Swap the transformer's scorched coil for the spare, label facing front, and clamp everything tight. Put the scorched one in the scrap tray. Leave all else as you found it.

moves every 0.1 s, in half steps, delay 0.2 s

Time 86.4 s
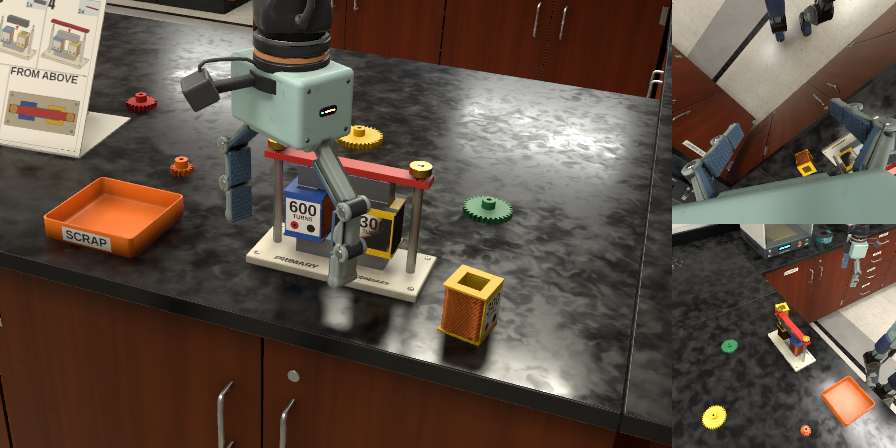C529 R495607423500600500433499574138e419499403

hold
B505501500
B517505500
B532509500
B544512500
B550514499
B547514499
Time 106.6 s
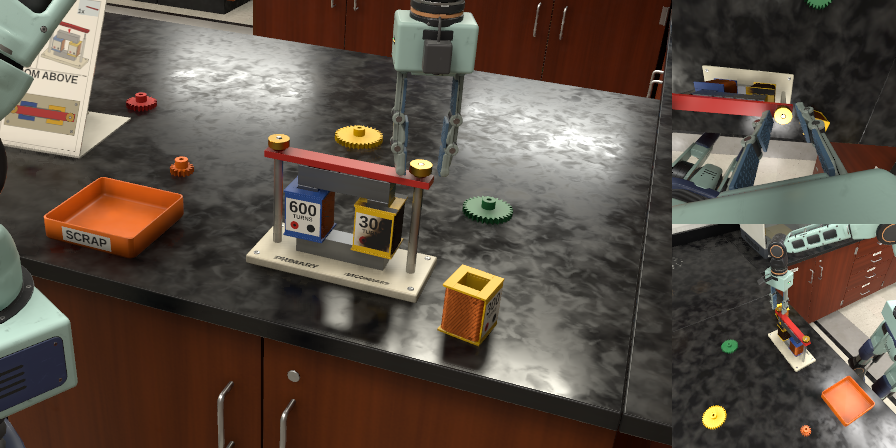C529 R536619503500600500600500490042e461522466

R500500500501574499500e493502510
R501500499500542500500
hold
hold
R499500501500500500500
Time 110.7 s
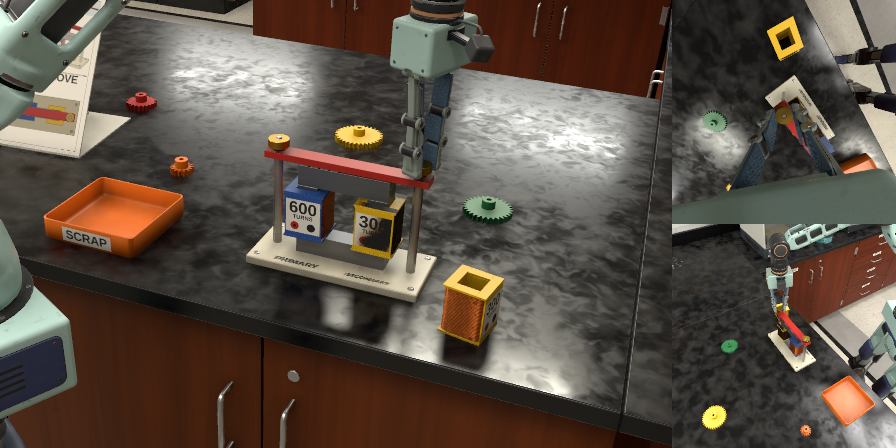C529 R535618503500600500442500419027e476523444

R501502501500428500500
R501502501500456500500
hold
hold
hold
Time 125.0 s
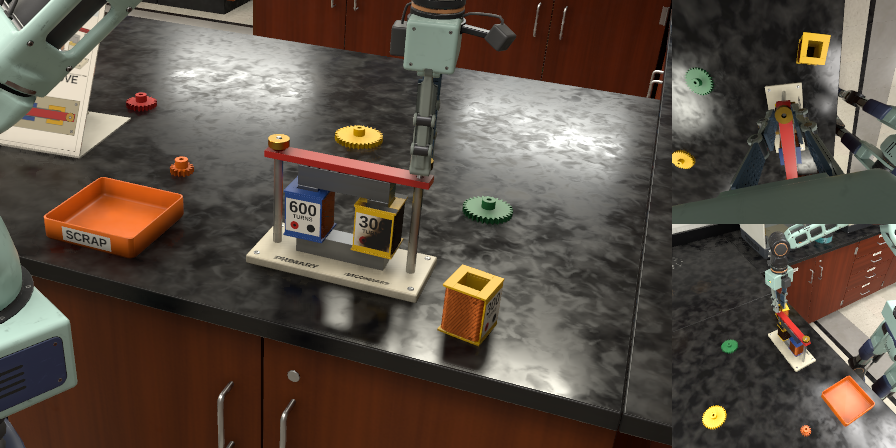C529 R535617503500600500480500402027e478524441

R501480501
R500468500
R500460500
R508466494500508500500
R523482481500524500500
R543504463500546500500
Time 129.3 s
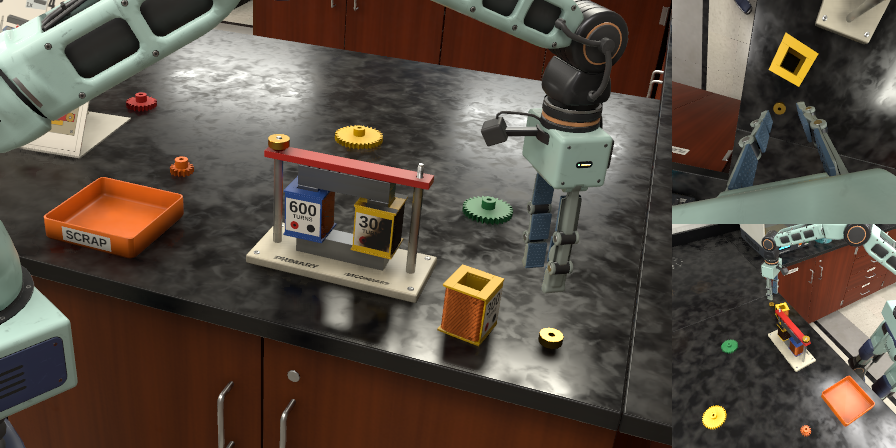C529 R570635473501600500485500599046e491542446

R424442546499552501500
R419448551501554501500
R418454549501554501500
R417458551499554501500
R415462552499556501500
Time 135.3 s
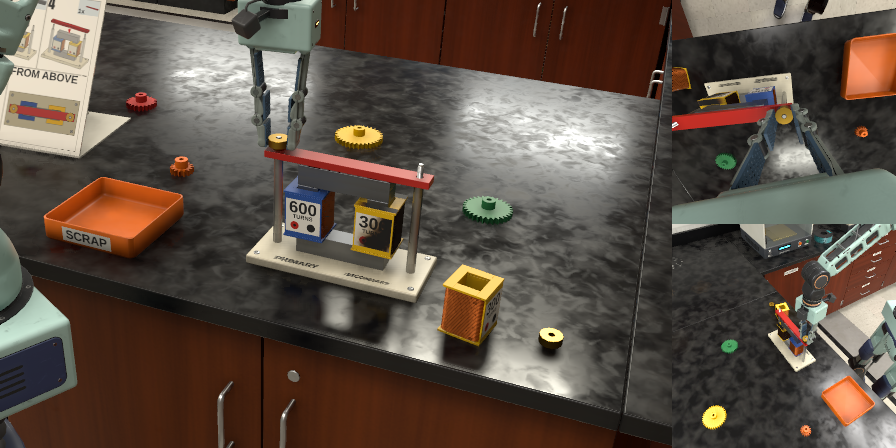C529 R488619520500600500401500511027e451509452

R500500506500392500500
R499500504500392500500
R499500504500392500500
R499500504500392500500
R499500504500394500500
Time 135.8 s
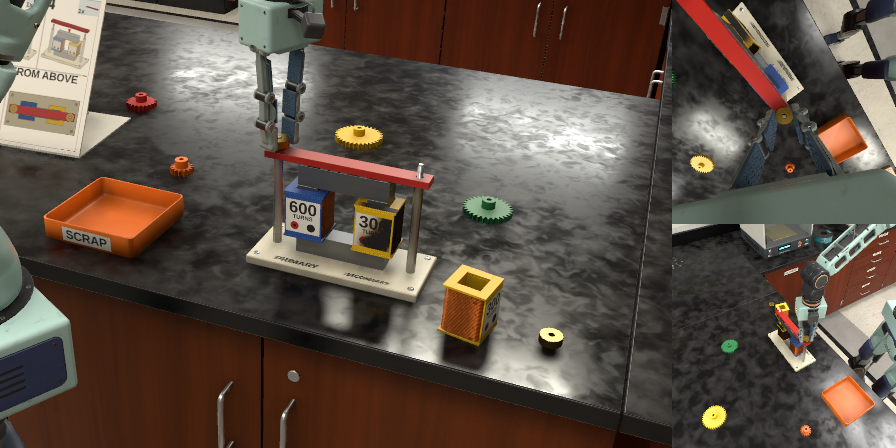C529 R489619520500600500439500421027e456510449

R499500504500392500500
R497500503500392500500
R497500503500400500500
R497500503500412500500
R497500503500442500500
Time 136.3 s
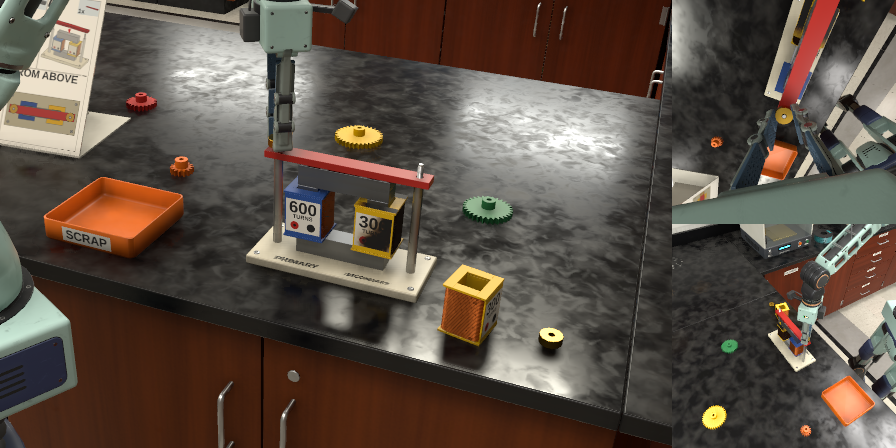C529 R489619521500600500535500406027e463513445

R499500501500474500500
hold
hold
R499500501500502500515
hold
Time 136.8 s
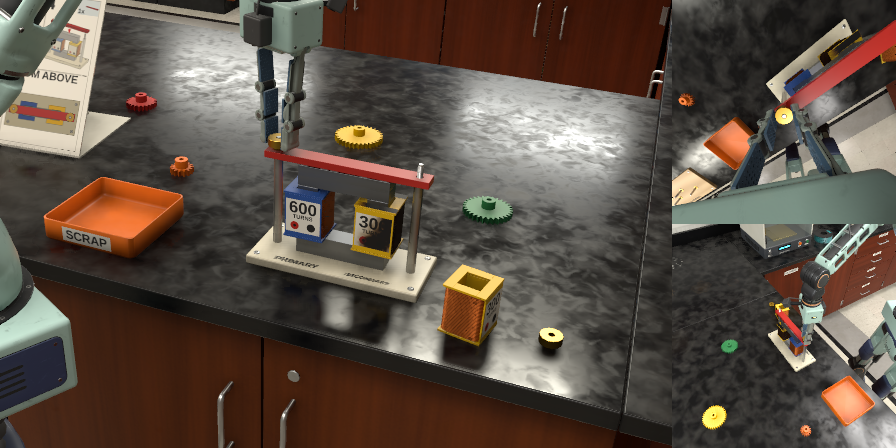C529 R489619521500600500573500432027e466514443

R499500501500500500500
hold
R500500500500506500500
R500500500500534500500
R500500500500564500500
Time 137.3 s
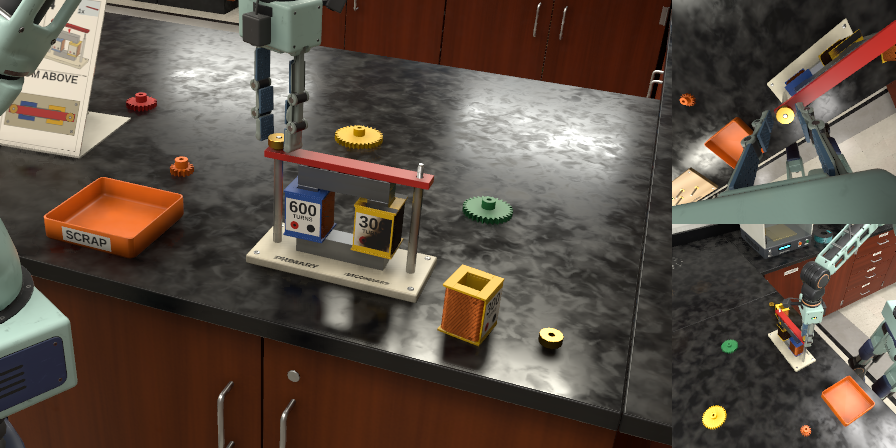C529 R488619521500600500573500432042e466514443

R500500500500588500500
R500500500500600500500
R500500500500606500500
R500500500500608500500
R500500500500606500500
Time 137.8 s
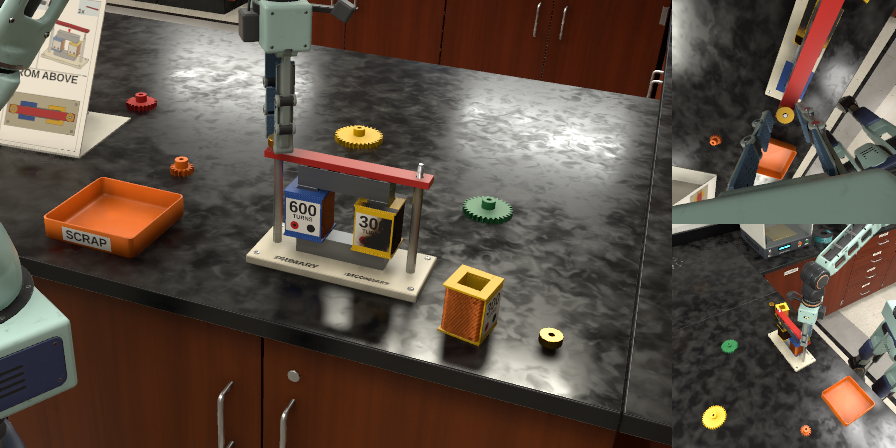C529 R488619521500600500519500402042e461512446

R500498500500608500500
R500500500500606500500
R500500500500608500500
R500500500500608500500
R500500500500606500500
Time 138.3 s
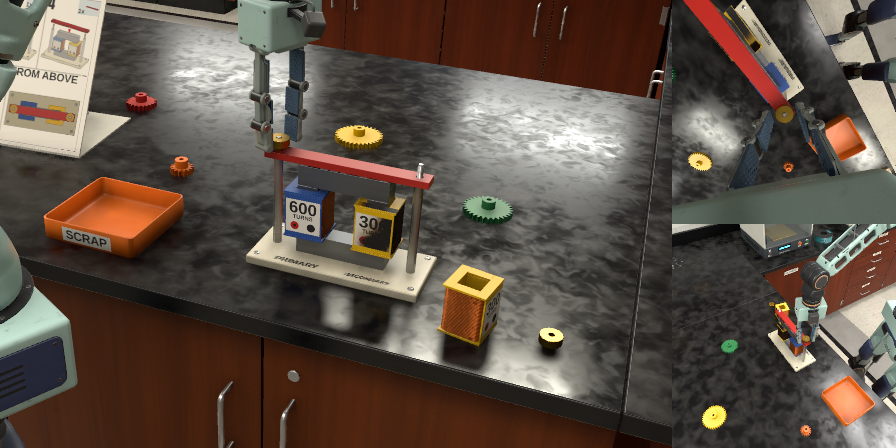C529 R488619521500600500426500433042e455510450

R500500500500606500500
R500500500500608500500
R500500500500608500500
R500500500500608500500
R500500500500608500500
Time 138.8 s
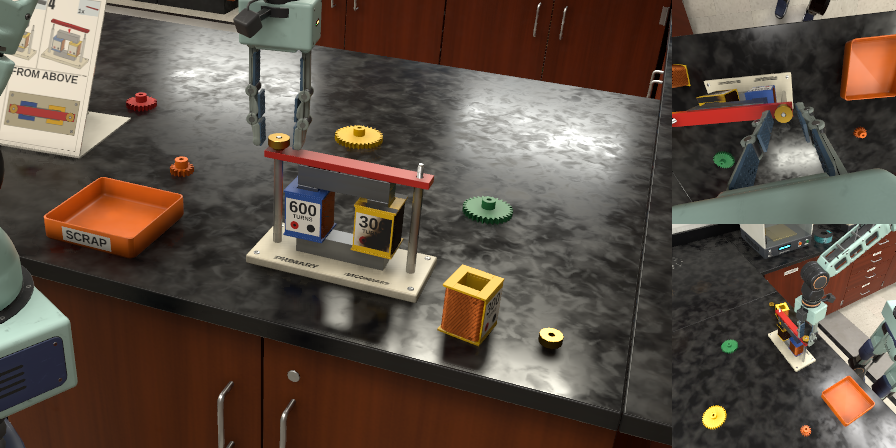C529 R488619521500600500404500529042e449509454

R500500500501608499500e489498506
R500500500501608499500
R500500497500606500500
R500500500500606500500
R500500500500606500500
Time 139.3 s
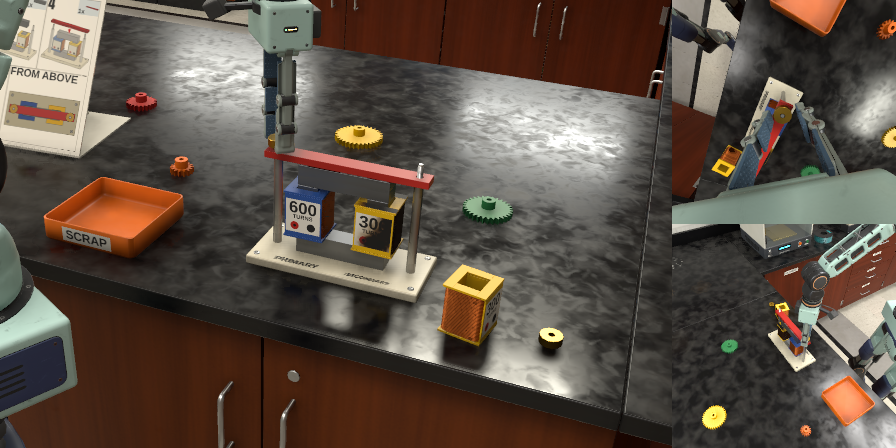C529 R489619521500600500476500597042e445508456

R500500500500608500500
R500500500500608500500
R500500500500608500500
R500500500501604499500
R500500500501594499500
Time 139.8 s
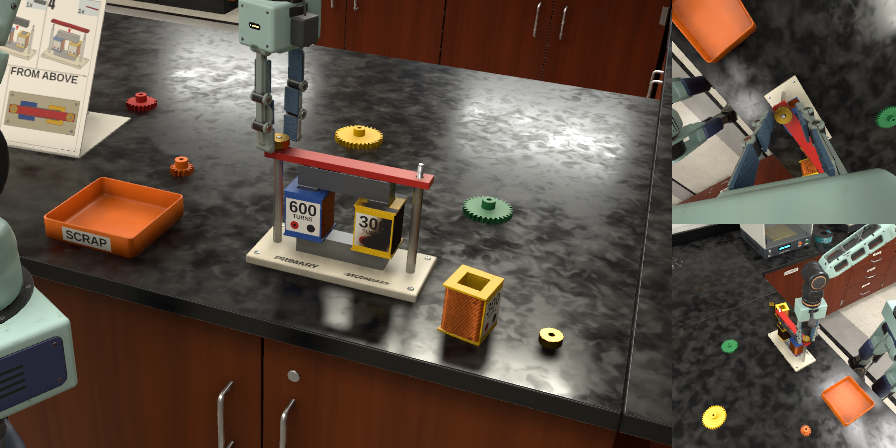C529 R489619521500600500570500571042e441508460

R500500500500576500500
R500500500500542500500
hold
hold
R500500500500500500500
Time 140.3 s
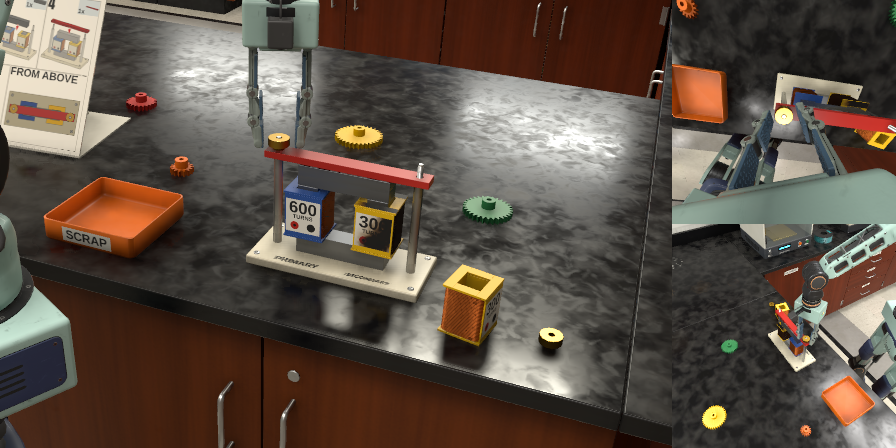C529 R489619521500600500600500504042e438509462

hold
R500500500500500500460
R500500500500500500460
R500500500500500500460
R500500500500500500464
hold
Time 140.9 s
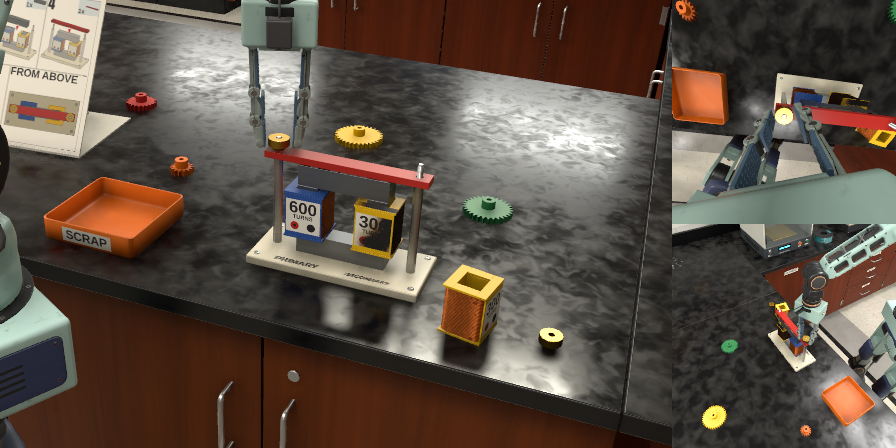C529 R489619521500600500600500503031e438509462

hold
R500500500500494500500
R500500500500466500500
R500500500500434500500
R500500500500410500500
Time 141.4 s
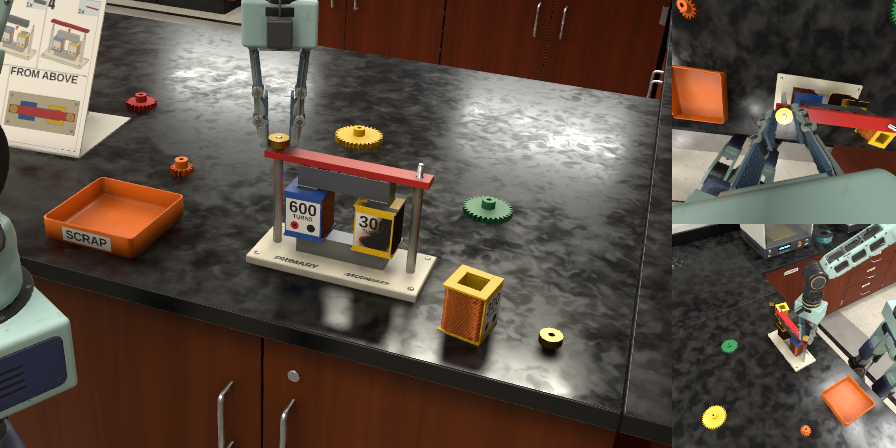C529 R488619521500600500600500508027e438509462

R500500500500400500500
R501500501497394500500
R501500501497394500500
R501500501500392500500
R501500501500392500500
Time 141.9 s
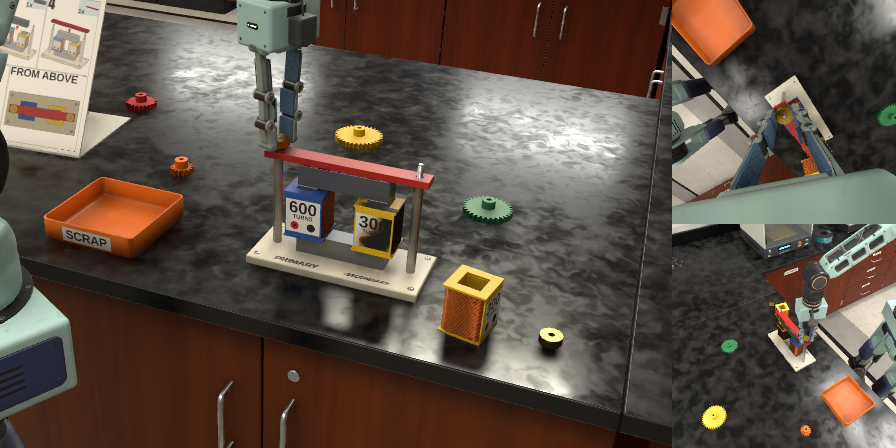C529 R488619521500600500556500583027e441508460

R503500503499392501500
R503500503499394501500
R503500503500392500500
R503500503500390500500
R502500504500392500500
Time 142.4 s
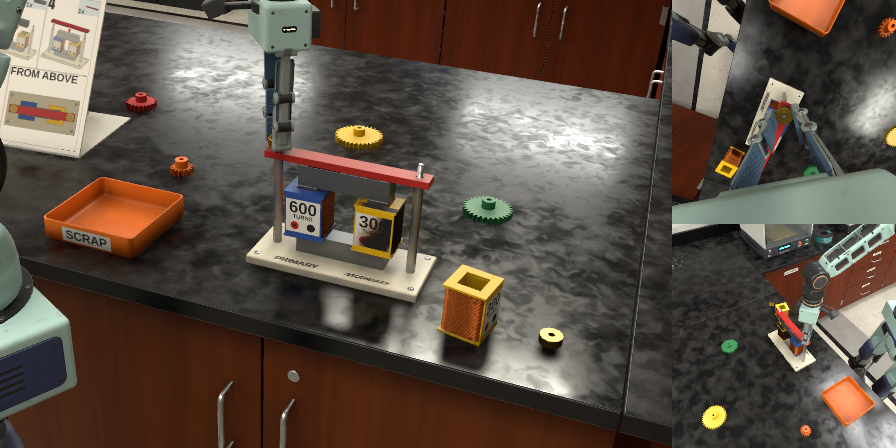C529 R488619520500600500459500591027e445508456

R502500504500394500500
R502500504500394500500
R500500506500390500500
R500500506500392500500
R500500506500394500500e525506485
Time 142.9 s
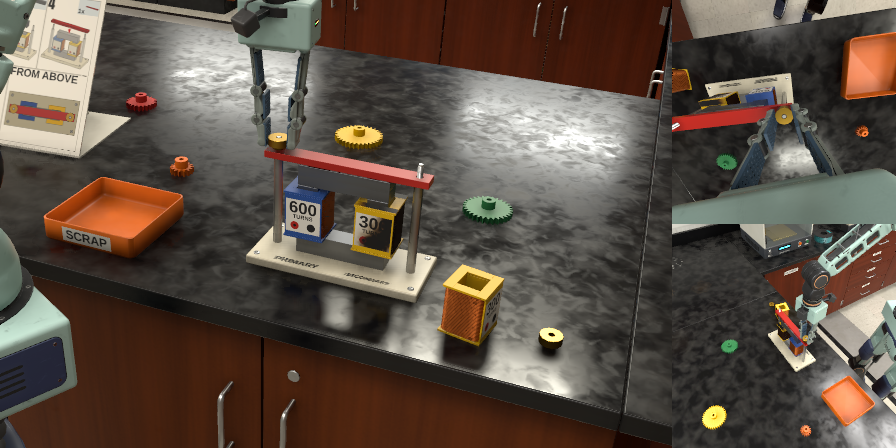C529 R488619520500600500401500511027e450509453

R500500506500394500500
R499500507500392500500
R497500506500392500500
R497500506500392500500
R497500506501390501500
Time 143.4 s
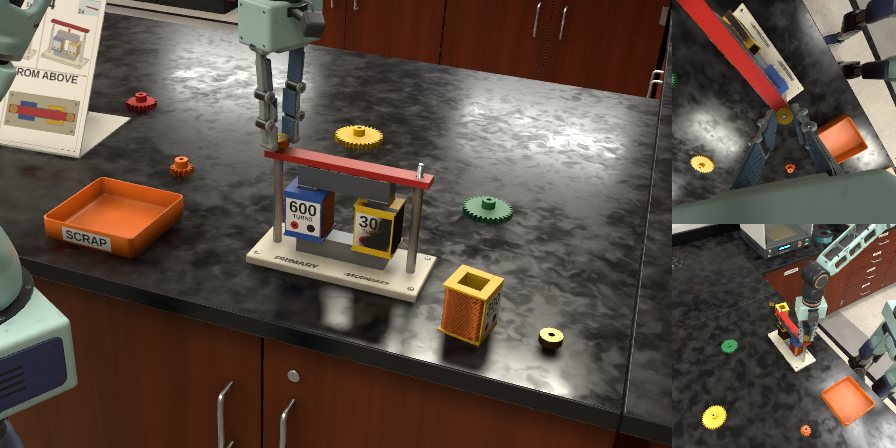C529 R489618520500600500438500421027e455510449

R497500506501394501500
R497500503500392500500
R497500503500394500500
R497500503499406501500
R497500503499424501500
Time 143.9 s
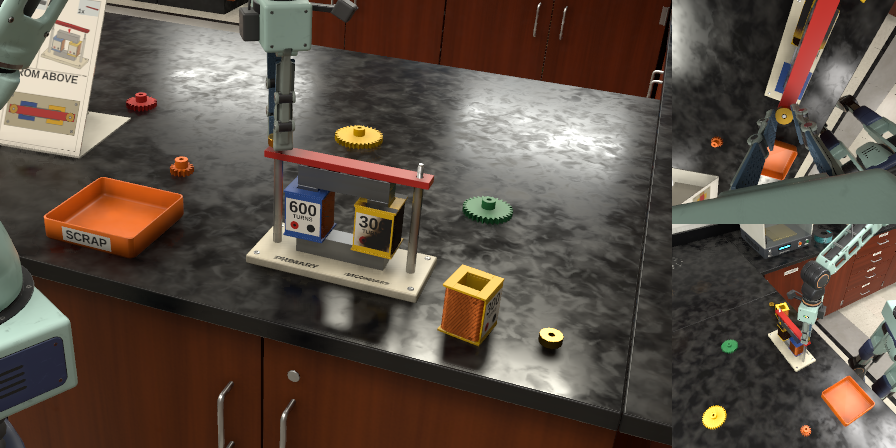C529 R489618521501600500536500407027e461512446

R497500503500458500500
hold
hold
R499500501500500500515
hold
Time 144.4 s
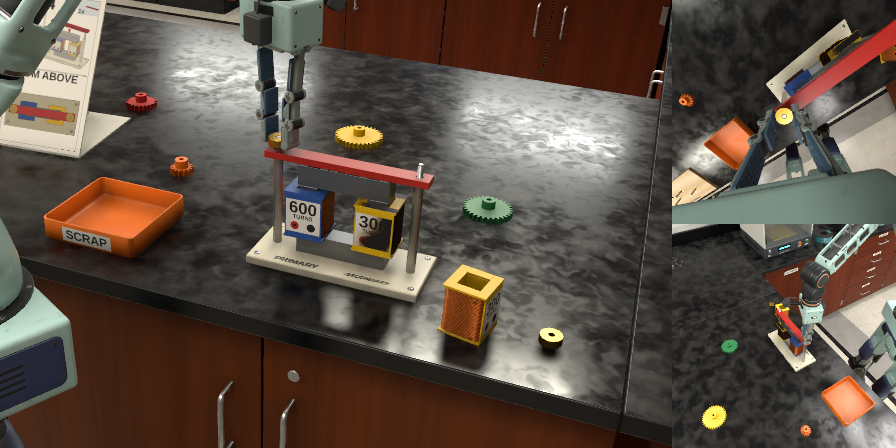C529 R489618521500600500573500432027e466514443

hold
hold
R500500500500506500500
R500500500500534500500
R500500500500566500500
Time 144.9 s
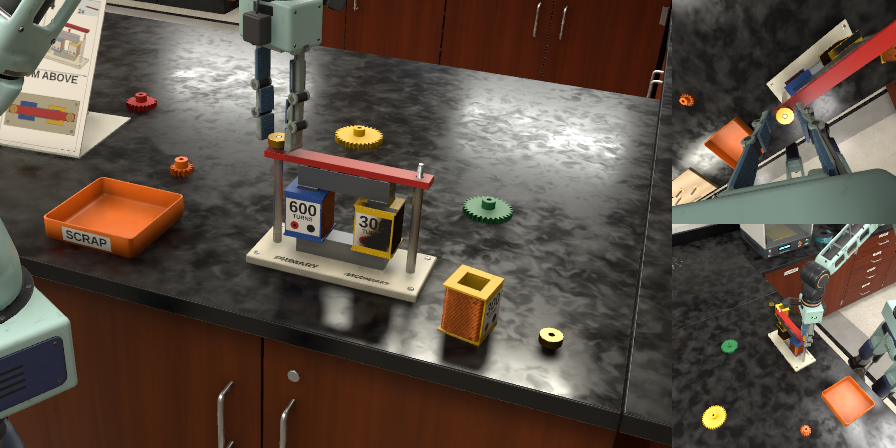C529 R489618521500600500573500432042e466514444

R500500500500588500500
R500500500500602500500
R500500500500608500500
R500500500500606500500
R500500500500606500500
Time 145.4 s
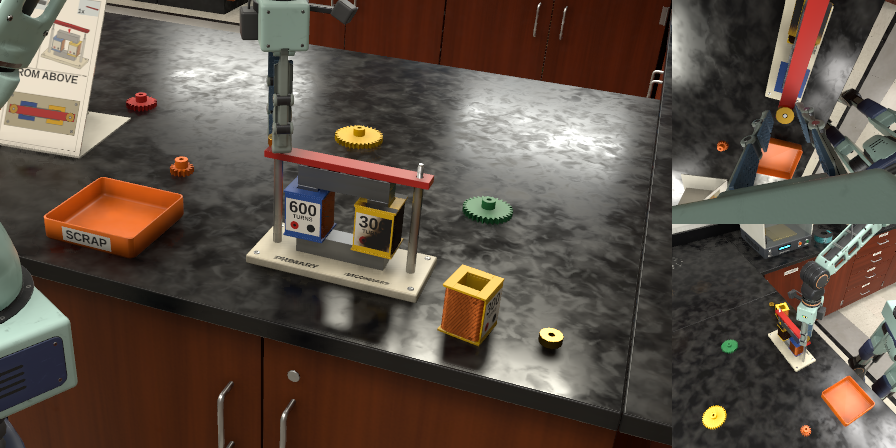C529 R489618521500600500508500400042e461512446

R500498500500608500500
R497500500500606500500
R500500500500608500500
R500500500500608500500
R500500500500606500500
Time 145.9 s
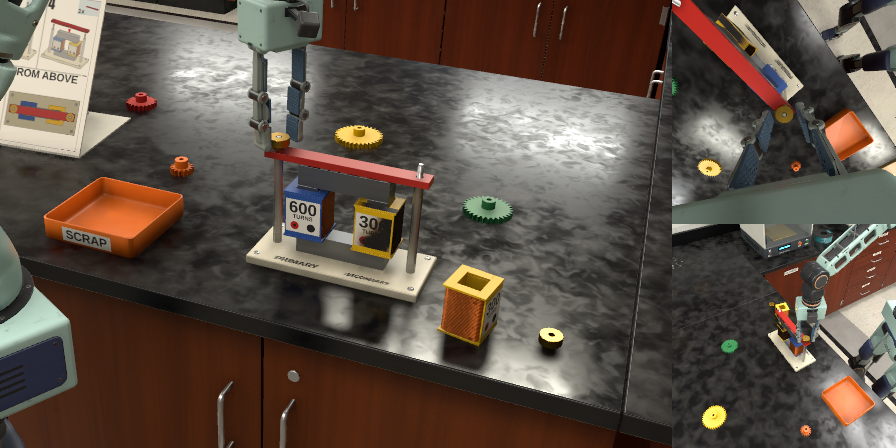C529 R488619521500600500419500442042e455510450

R500500500500608500500
R500500500500606500500
R500500500500608500500
R500500500500606500500
R500500500500608500500
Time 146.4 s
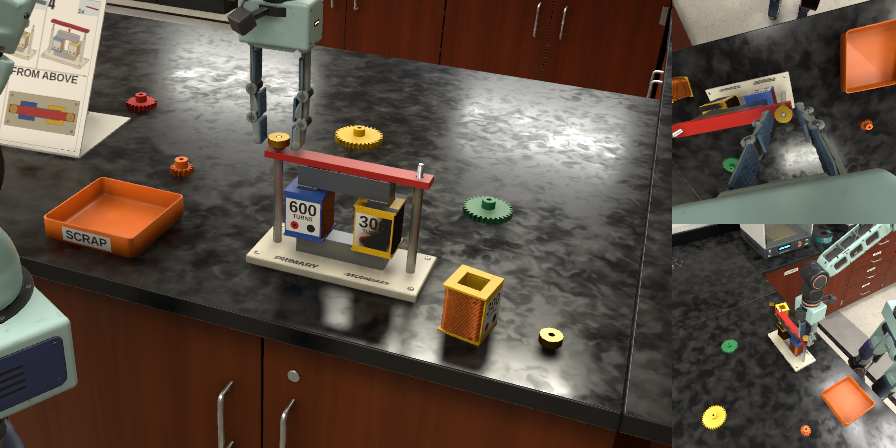C529 R489618521500600500408500538042e449509454

R500500500500606500500
R500500500500606500500e489498506
R500500500500610500500
R501500499499610499500
R500500500500608500500
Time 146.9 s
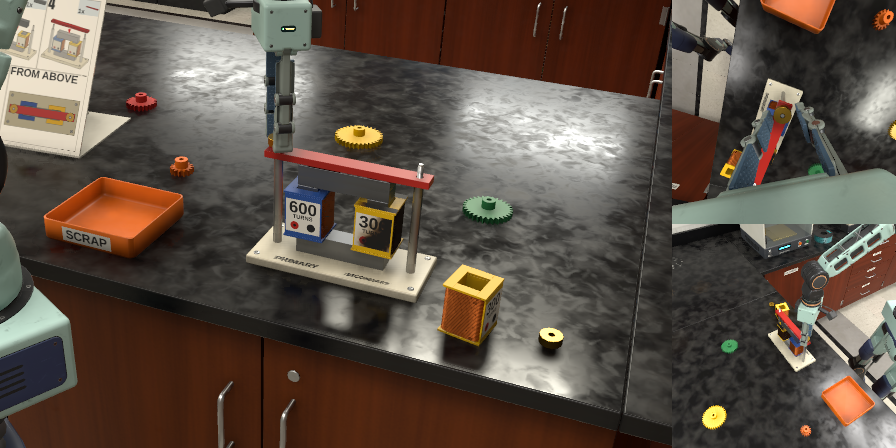C529 R488618521499600500485500599042e445508457

R499500499501606499500
R499500499501606499500
R499500501500608500500
R501500501500606500500
R500500500500594500500
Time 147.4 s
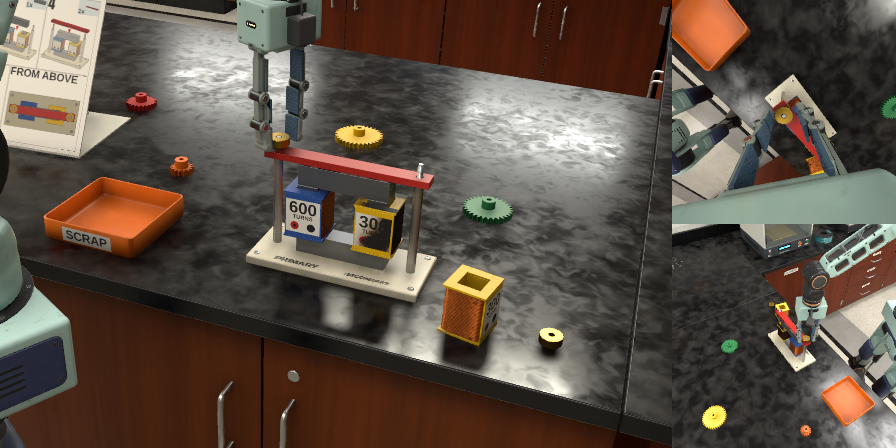C529 R488618521500600500577500564042e441508460

R499500499500574500500
R500500500500542500500
hold
hold
R500500500500500500500
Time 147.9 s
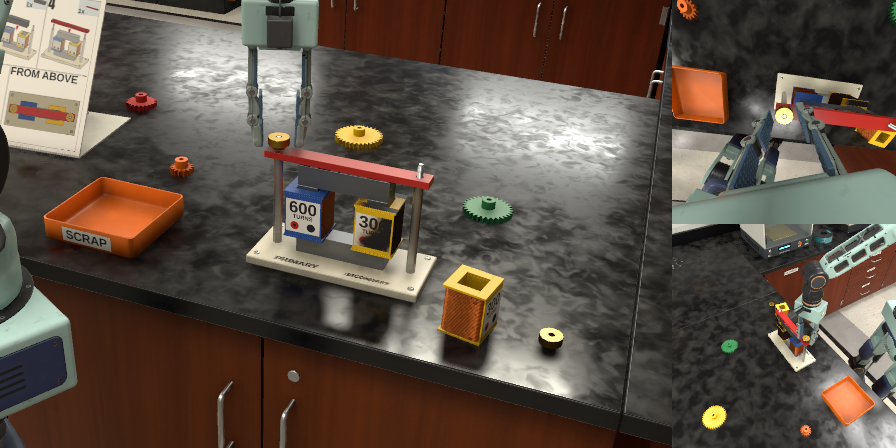C529 R489618521500600500600500503042e438509462

hold
R500500500500500500460
R500500500500500500460
R500500500500500500461
hold
hold
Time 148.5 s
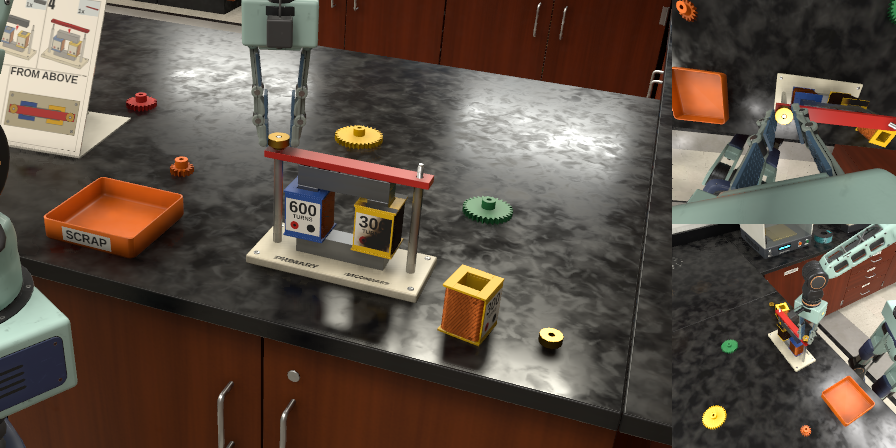C529 R488618521500600500600500503027e438509463

hold
R500500500500494500500
R500500500500466500500
R500500500500434500500
R500500500500412500500
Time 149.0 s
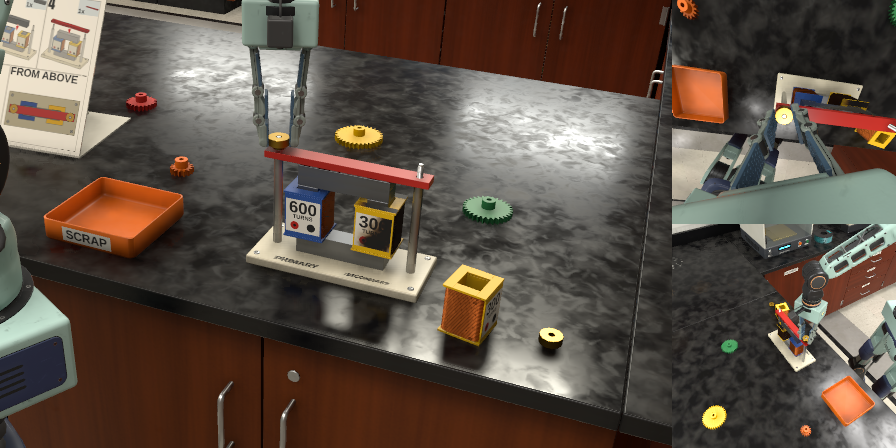C529 R488618521500600500600500508027e438509462

R500500500500400500500
R500500500500392500500
R501500501500390500500
R501500501500392500500
R501500501500394500500
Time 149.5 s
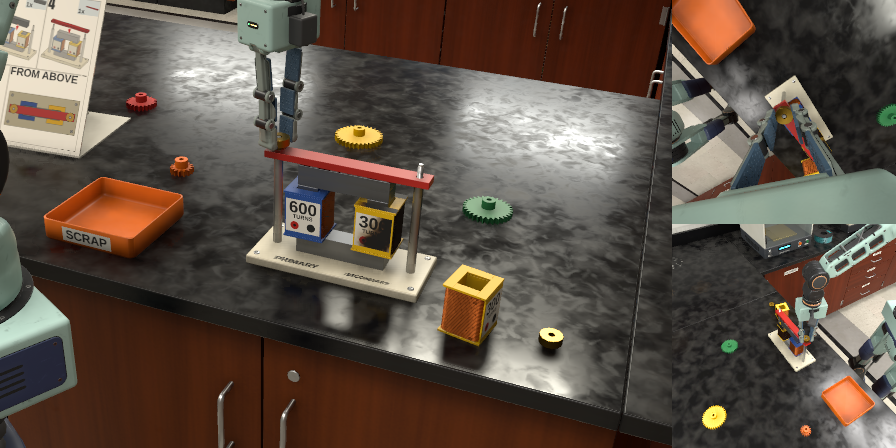C529 R488618521500600500556500583027e441508460

R503500503500394500500
R503500503500392500500
R503500503500392500500
R502500504499392499500
R502500504499392499500
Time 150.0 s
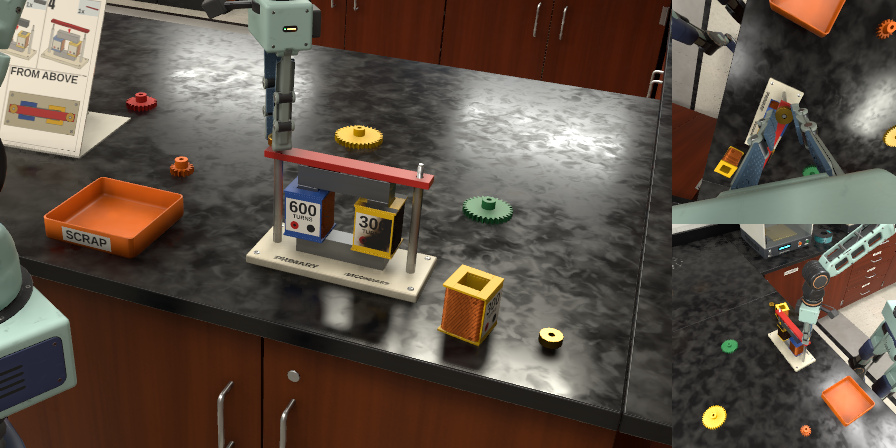C529 R488618520500600500458500591027e445508456

R502500504500392500500
R502500504500390500500
R500500506500392500500e524504487
R500500506500392500500
R500500506500392500500
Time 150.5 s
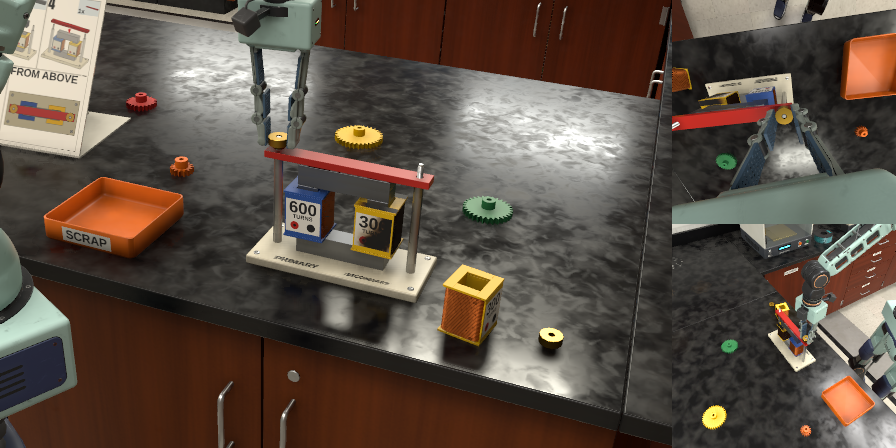C529 R488618520500600500401500511027e449508453

R500500506500392500500
R500500506500394500500
R497500506500392500500
R497500506501392501500
R497500506501392501500
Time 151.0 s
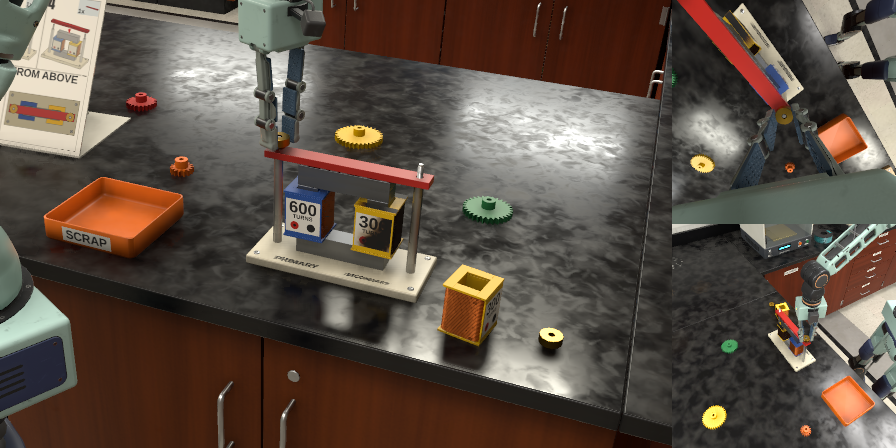C529 R489618520500600499439500421027e455510450

R499500504500394500500
R497500503500394500500
R497500503500396500500
R497500503500406500500
R497500503500426500500
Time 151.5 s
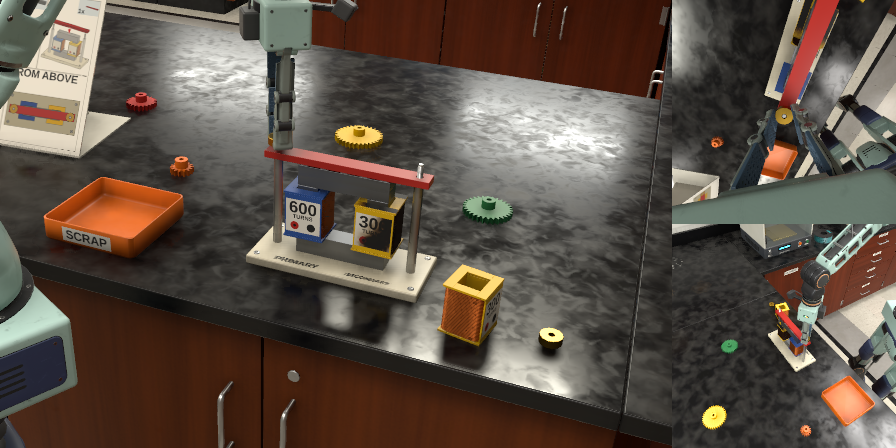C529 R489618521500600500536500407027e461512446

R497500503500456500500
hold
hold
hold
R499500501500500500515
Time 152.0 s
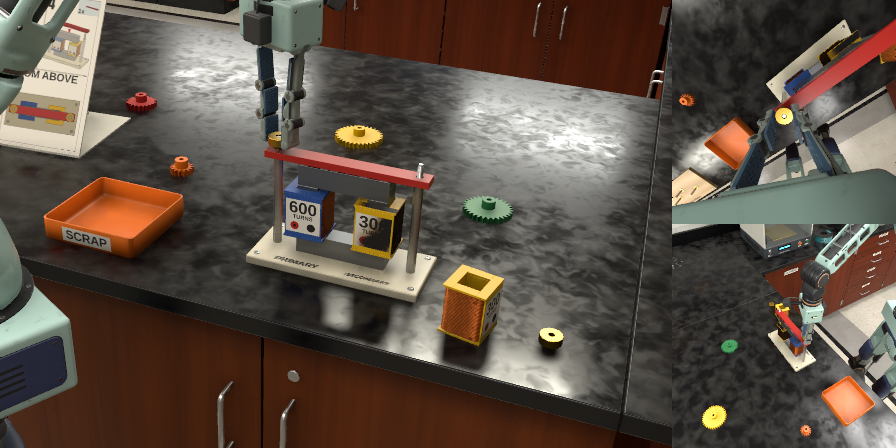C529 R489618521500600500573500432027e465514443

hold
hold
hold
R500500500500520500500
R500500500500550500500
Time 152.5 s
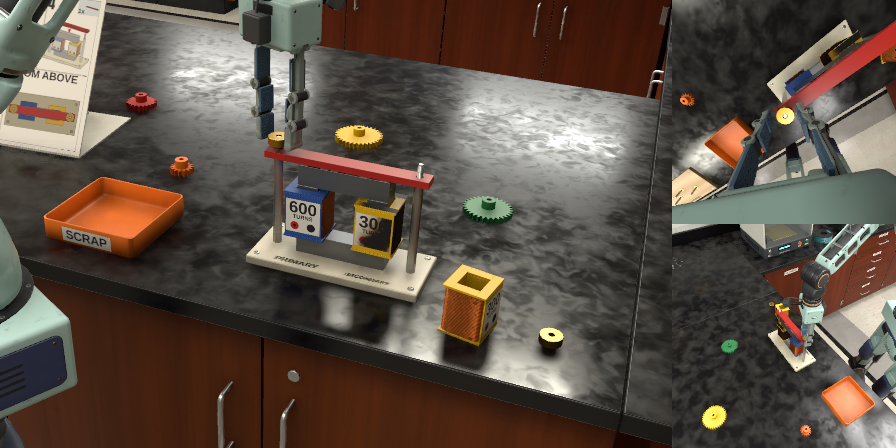C529 R488618521500600500574500432042e465514444

R500500500500578500500
R499500499500598500500
R500500500500604500500
R500500500501608501500
R500500500501606501500
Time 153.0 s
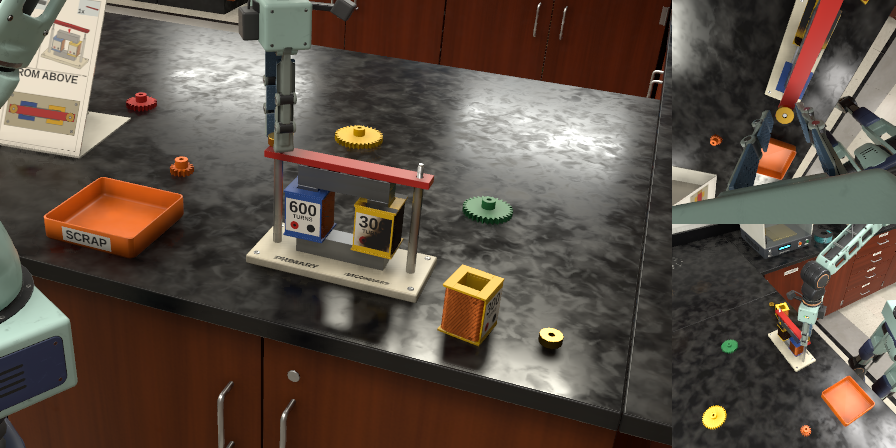C529 R488618521500600500518500402042e461512446

R500500500500606500500
R500500500500608500500
R500500500500606500500
R500500500500606500500
R500500500500608500500
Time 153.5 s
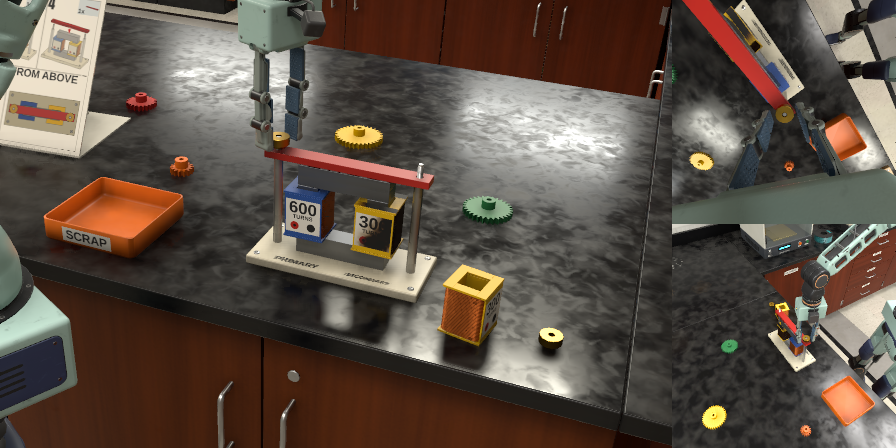C529 R489618521500600500425500434042e455509450

R500500500500608500500
R500500500500608500500
R500498500500606500500
R500498500500606500500
R500500500500606500500
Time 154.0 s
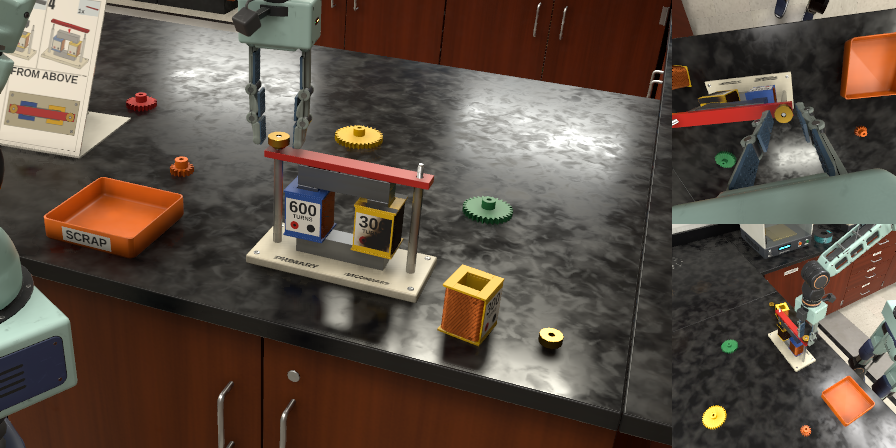C529 R489618521500600500405500530042e449508453

R500502500500608500500e490500507
R500500500500606500500
R500500500500606500500
R499500501501608499500
R500500500501608499500
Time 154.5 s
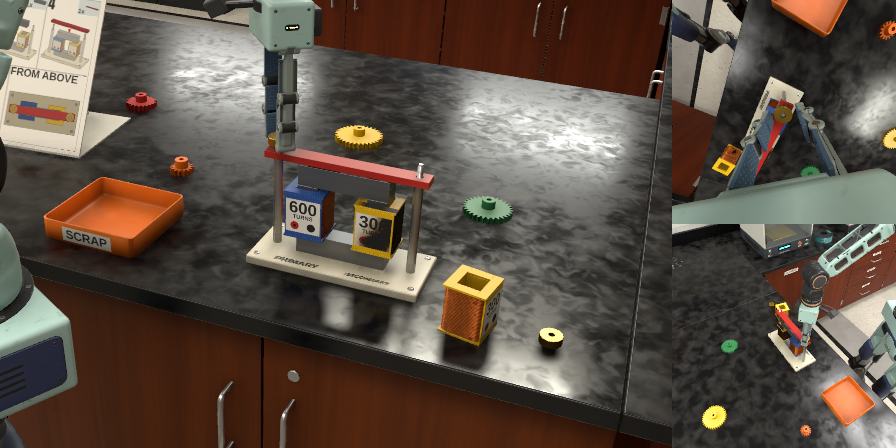C529 R489618521500600500475500597042e446508456

R500500497500608500500
R501500499500608500500
R500500500501606499500
R499500501501606499500
R500500500500598500500
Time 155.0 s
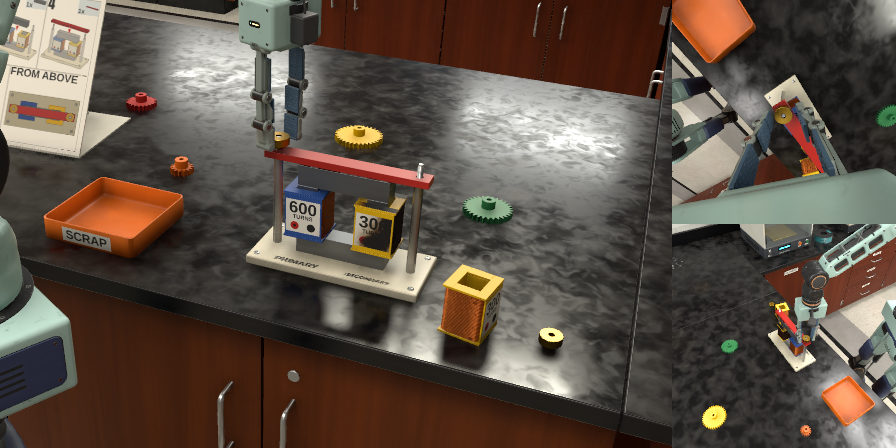C529 R489618521500600500571500571042e441508460

R500500500500586500500
R500500500500560500500
R500500500500526500500
hold
hold
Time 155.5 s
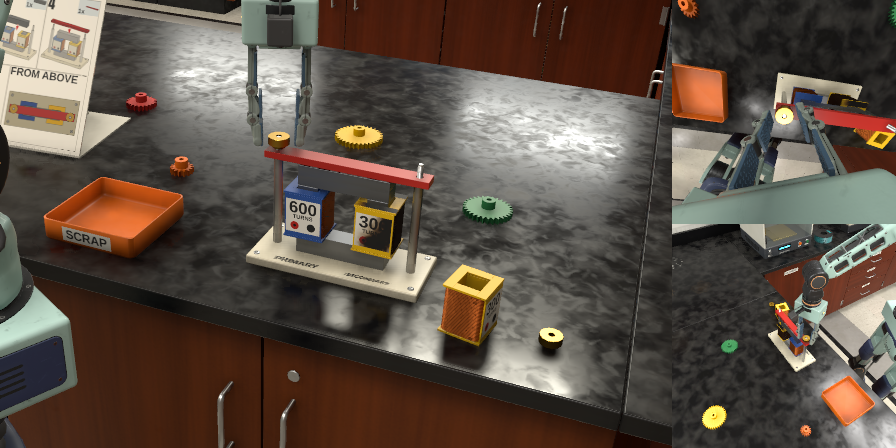C529 R488618521500600500600500504042e437508462

hold
R500500500500500500460
R500500500500500500460
R500500500500500500460
hold
hold
